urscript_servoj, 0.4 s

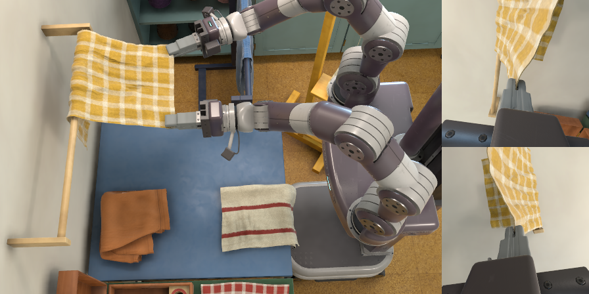R joints 21 -10 42 105 -51 -59 -58, 545 -220 1226, 94 34 -1, 1 0 100, 2. L joints -38 -2 40 97 49 -57 -123, 548 -17 1229, 100 1 1, 1 1 -100, 2. Torso joints 707. Base. Camera 401 503 2246, 3 -40 -91, -100 4 -5
servoj([0.3724, -0.1743, 0.7299, 1.8368, -0.8847, -1.0288, -1.0099]) # right
rq_move(250) # right
servoj([-0.6669, -0.0354, 0.6926, 1.6895, 0.8512, -0.9870, -2.1450]) # left
rq_move(250) # left
set_torso([0.707])
set_base([0.000, 0.000, 0.0000])

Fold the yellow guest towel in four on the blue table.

servoj([0.3952, -0.2463, 0.6605, 1.8989, -0.9919, -0.9459, -0.8738]) # right
rq_move(247) # right
servoj([-0.7014, -0.1032, 0.6279, 1.7451, 0.9799, -0.9058, -2.2659]) # left
rq_move(247) # left
